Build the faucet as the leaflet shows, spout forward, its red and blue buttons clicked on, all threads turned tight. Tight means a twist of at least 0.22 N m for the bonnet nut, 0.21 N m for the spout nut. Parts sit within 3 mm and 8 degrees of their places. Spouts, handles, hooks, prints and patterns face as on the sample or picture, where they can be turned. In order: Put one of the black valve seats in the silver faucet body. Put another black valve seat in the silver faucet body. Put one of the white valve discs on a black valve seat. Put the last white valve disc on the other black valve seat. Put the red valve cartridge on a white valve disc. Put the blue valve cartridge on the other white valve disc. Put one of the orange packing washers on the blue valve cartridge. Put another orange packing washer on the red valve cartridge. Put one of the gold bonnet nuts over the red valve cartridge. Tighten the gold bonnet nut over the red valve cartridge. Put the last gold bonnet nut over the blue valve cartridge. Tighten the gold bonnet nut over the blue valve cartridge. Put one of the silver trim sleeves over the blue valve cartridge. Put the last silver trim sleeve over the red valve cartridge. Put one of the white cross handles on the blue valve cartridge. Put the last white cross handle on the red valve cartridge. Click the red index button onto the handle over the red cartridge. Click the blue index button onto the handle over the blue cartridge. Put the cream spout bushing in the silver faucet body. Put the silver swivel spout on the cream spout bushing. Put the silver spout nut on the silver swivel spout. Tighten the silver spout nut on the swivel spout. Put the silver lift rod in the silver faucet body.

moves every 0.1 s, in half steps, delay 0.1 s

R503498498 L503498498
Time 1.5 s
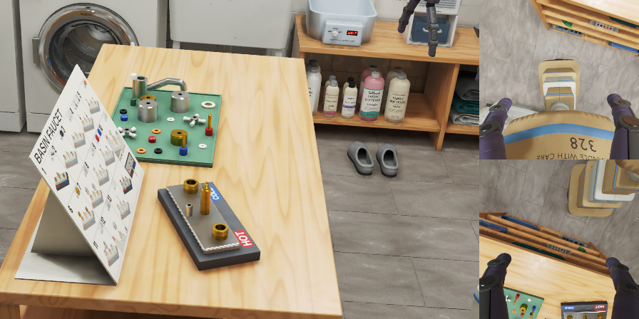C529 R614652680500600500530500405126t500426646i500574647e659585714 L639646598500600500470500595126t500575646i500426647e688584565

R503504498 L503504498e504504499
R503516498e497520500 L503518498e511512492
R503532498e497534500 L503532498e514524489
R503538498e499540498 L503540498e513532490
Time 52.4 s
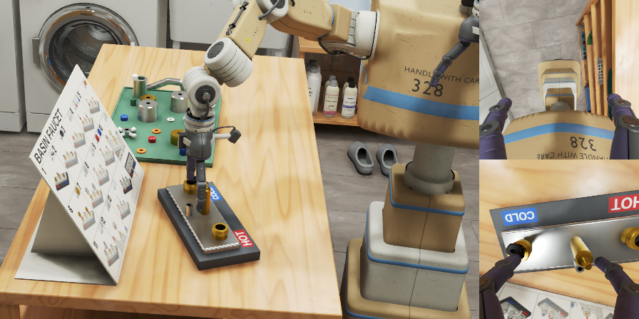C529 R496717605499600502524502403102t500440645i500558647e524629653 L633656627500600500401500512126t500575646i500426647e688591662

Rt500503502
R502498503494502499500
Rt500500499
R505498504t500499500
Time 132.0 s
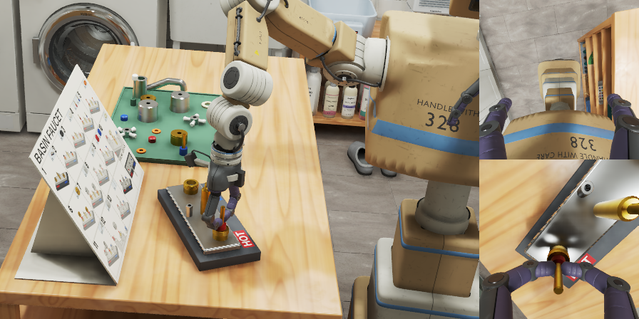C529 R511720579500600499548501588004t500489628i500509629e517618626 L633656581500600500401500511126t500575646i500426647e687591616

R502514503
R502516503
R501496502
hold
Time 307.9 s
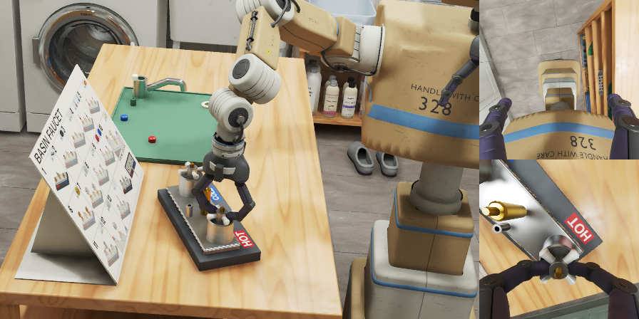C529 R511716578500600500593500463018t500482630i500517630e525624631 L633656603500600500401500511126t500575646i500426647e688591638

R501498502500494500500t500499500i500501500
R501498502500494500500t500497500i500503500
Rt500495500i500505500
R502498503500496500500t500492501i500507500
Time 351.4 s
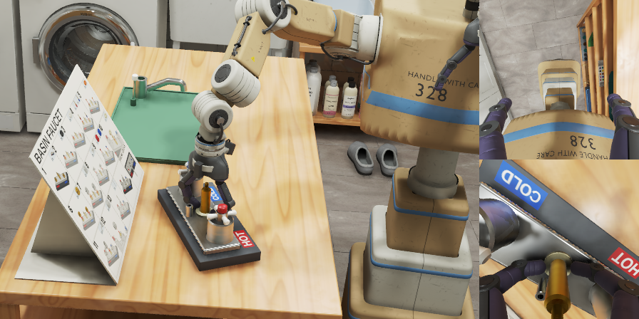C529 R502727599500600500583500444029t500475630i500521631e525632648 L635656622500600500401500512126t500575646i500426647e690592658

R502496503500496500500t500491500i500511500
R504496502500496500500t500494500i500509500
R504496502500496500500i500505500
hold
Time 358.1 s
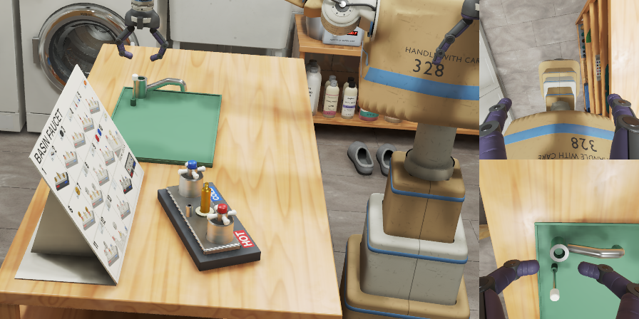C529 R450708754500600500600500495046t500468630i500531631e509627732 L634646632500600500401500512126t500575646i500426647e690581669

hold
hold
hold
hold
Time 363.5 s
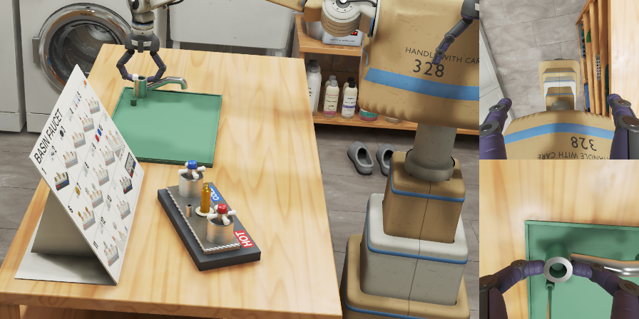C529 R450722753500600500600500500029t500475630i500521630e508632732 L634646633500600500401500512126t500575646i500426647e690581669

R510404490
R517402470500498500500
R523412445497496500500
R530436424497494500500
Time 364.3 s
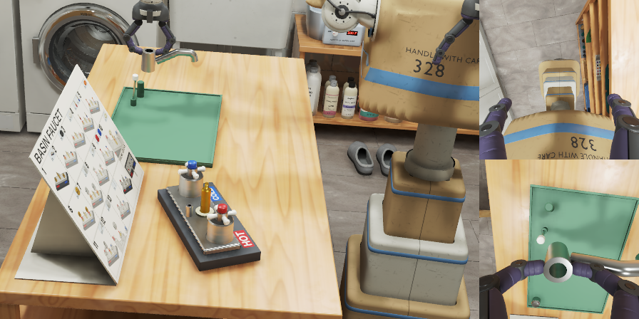C529 R460696726499600501600501507029t500475630i500521630e519604724 L634646632500600500401500512126t500575646i500426647e690581669

R539492403499490498500
R539494403499492498500
R540494400497492500500
R541494401497492500500
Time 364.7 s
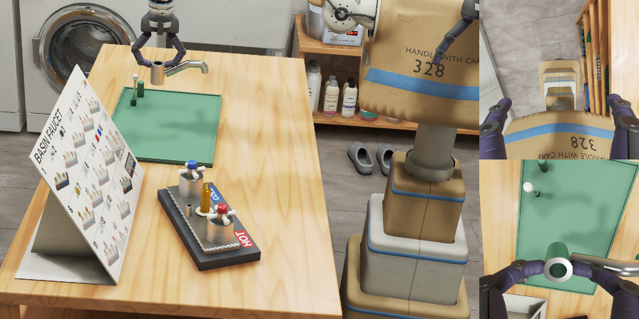C529 R467695707499600501599501513029t500475630i500521630e521599719 L634646633500600500401500512126t500575646i500426647e690581669

R540492404499490498500
R539492403499490498500
R539494403499492498500
R540494400499492498500
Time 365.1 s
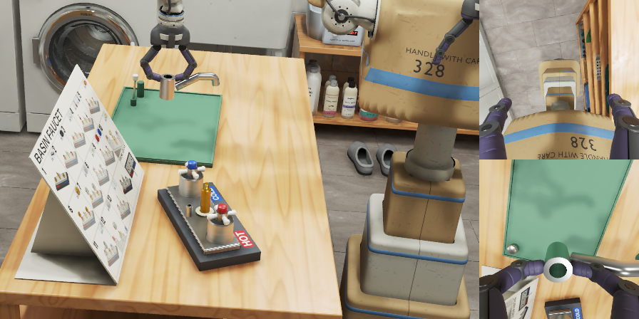C529 R475695685499600501598501520029t500475630i500521630e522597711 L634646633500600500401500512126t500575646i500426647e690581669

R539494403499492498500
R539492403497490500500e487514457
R539492403497490500500e488516454
R539492403499492498500
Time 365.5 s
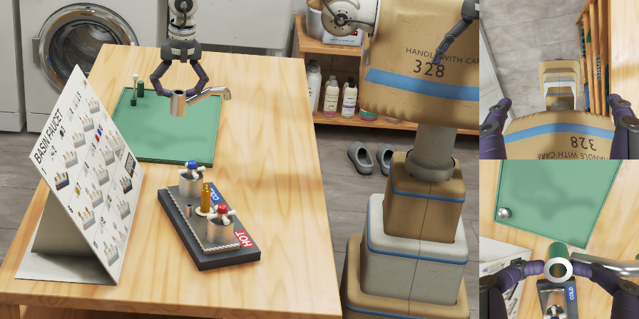C529 R484694661499600500596501527029t500475630i500521630e520598701 L634646633500600500401500512126t500575646i500426647e690581669

R539494403499492498500
R541492401497490500500e501516432
R539492403497490500500e501522432
R538492404499492498500e506524425
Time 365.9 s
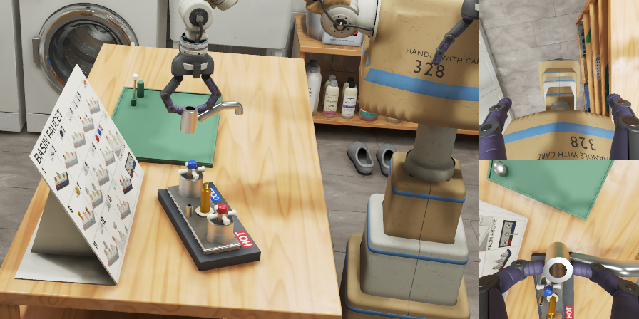C529 R493693639499600500594500534029t500475630i500521630e521601686 L634646632500600500401500512126t500575646i500426647e690581670

R538492404499492498500e511528422
R539494405497490500500e515532421
R538496411497492500500e525530423
R531502431500494500500
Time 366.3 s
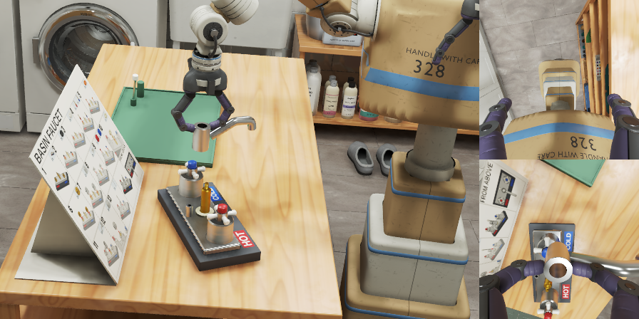C529 R500693619500600500592500539029t500475630i500521630e525606670 L634646632500600500401500512126t500575646i500426647e690581670

R522506453500494500500
R513504478
R505498496497500500500
R502496503
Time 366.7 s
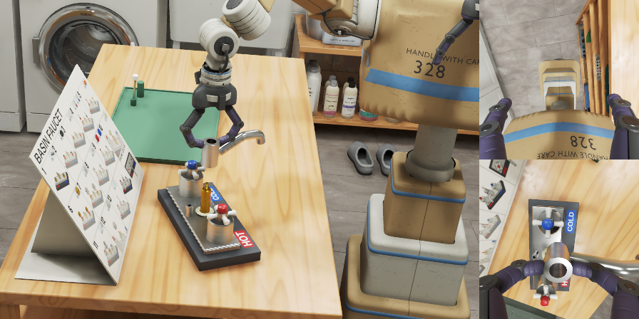C529 R503695612500600501591500541029t500475630i500521630e528609664 L634646632500600500401500512126t500575646i500426647e690581670

hold
hold
Rt500521487i500471482
R501494504
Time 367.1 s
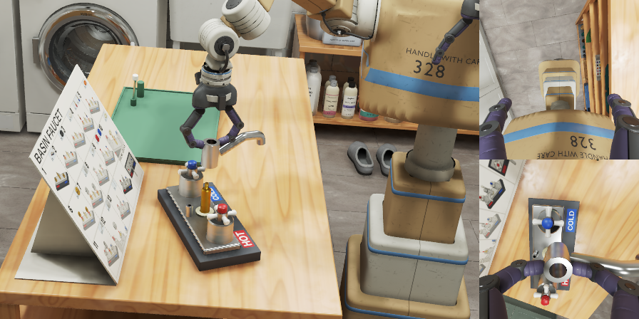C529 R503695612500600500591500541029t500475630i500521630e528609664 L634646633500600500401500512126t500575646i500426647e690581670

hold
R501494504
hold
hold
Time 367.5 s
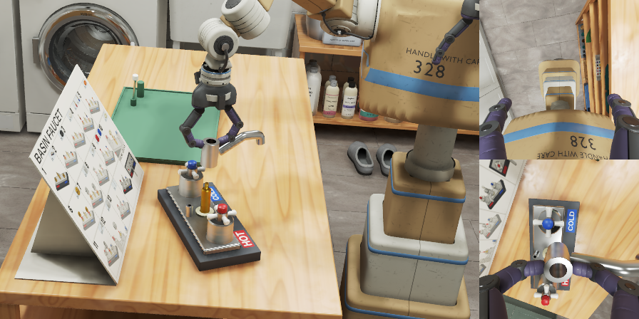C529 R503695612500600500591500541029t500476630i500522630e528609664 L634646633500600500401500512126t500575646i500426647e690581670

hold
B503500500
B511502500
B521504499
B528505499
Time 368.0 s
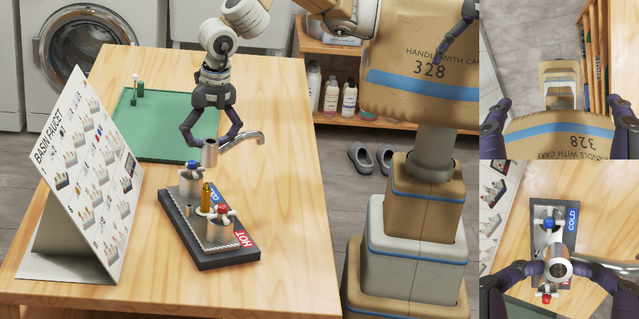C529 R503694610500600499591500541029t500476630i500522630e528609659 L634645630500600499401500512126t500575646i500426647e690581665

B529505499
B524504500
B514503500
hold
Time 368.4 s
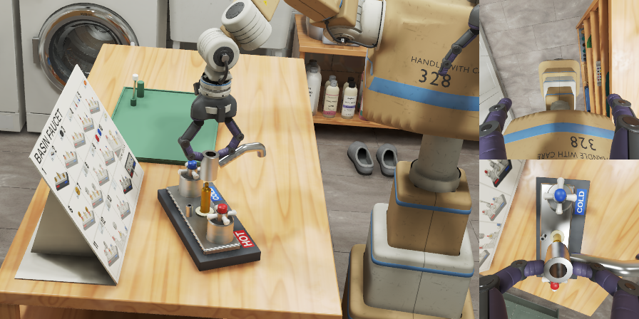C529 R503695597500600500591500541029t500476630i500522630e528608650 L634646617500600500401500512126t500575646i500426647e690581655

hold
hold
hold
hold
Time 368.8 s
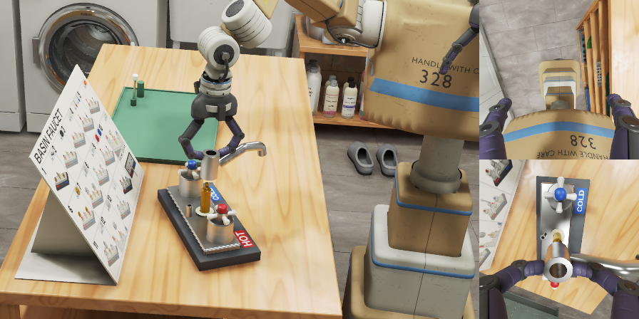C529 R503694598500600500591500541029t500476630i500522630e529609650 L635645619500600500401500512126t500575646i500426647e690581655

hold
hold
R502496506
R502502509
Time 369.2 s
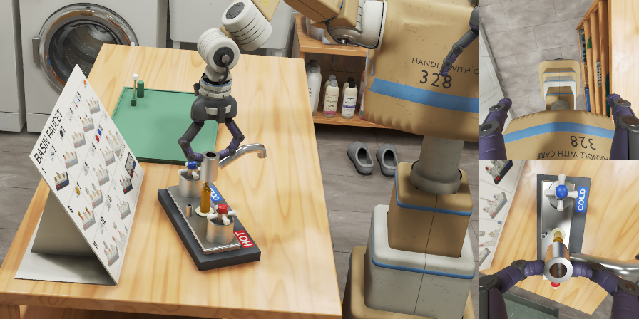C529 R503695598500600500591500541029t500476630i500522630e528609650 L635646618500600500401500512126t500575646i500426647e691581655

R501510512
R500518510
R500522507
R502514503
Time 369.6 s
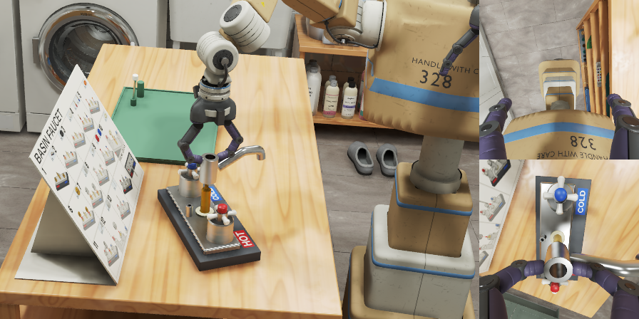C529 R503699599500600500591500541029t500476630i500522630e526610651 L634646618500600500401500512126t500575646i500426647e690581655

hold
L504498502
hold
hold
R501496504500504497500
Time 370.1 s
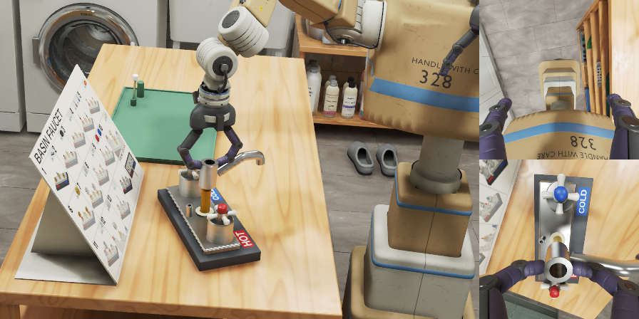C529 R503700599500600500591500541029t500476630i500522630e526611651 L635646618500600500401500512126t500575646i500426647e690581655

R500496503502508496500
R500496503501512494500
R500496503499510496500
R501494504500506497500
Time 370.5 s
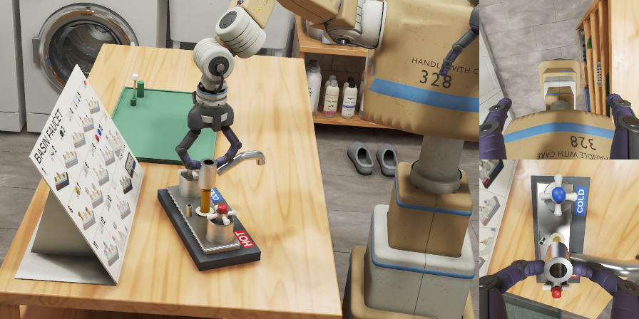C529 R502700599503600500594497535029t500476630i500522630e526612650 L635646618500600500401500512126t500575646i500426647e690581655

R502494503
hold
hold
R504498502t500522485i500469480
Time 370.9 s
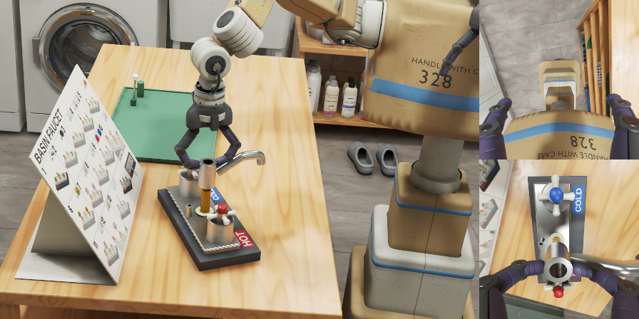C529 R502700599504600500594496533029t500476630i500522630e526612650 L635646618500600500401500512126t500575646i500426647e690581655

R504500502498500501500i500468480
R502502503
R502504503i500468479
R504506502
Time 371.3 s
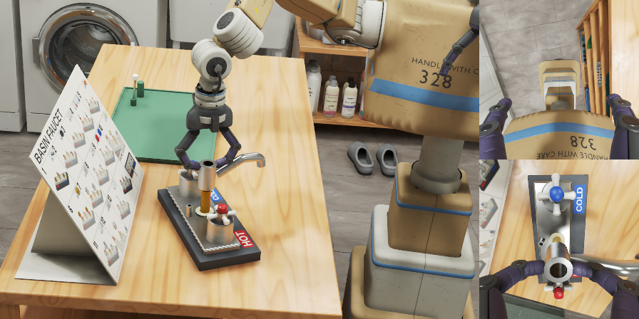C529 R502701599503600500594497533029t500476630i500522630e525612650 L635646618500600500401500512126t500575646i500426647e690581655

R504506502
R502506503
R502506503
R502510503
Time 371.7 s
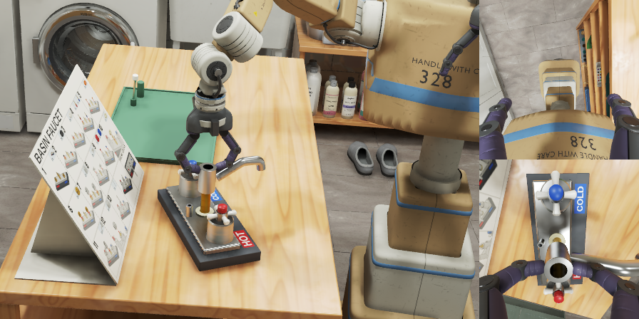C529 R502703599503600500594497533029t500476630i500522630e525613650 L635646618500600500401500512126t500575646i500426647e690581655

R502512503
R502512503
R502516503
R502518503
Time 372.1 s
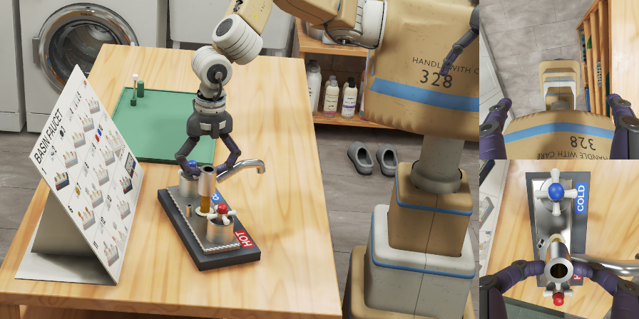C529 R502705599503600499594498534029t500476629i500522630e524614650 L635646618500600500401500512126t500575646i500426647e690581655

R501518504
R501516504
R501516504
R502516503
